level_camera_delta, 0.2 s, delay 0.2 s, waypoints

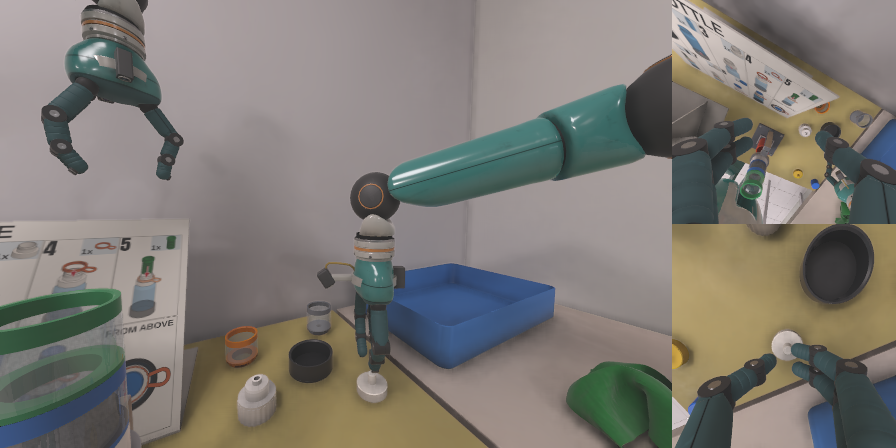R 55 218 326, -1 100 0, -7 0 100, 16, tips 0 -17 145, 12 16 146, -12 16 146. L -287 -59 308, 0 100 1, 60 -1 80, 68, tips 0 43 145, 12 -42 146, -12 -42 147. Base. Camera 283, 0 7 100, 100 0 0

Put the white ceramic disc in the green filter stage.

R502530504500500500499t500500500i500500500m500500500 L500500501500500500502t500501500i500500500m500500500 B500499500
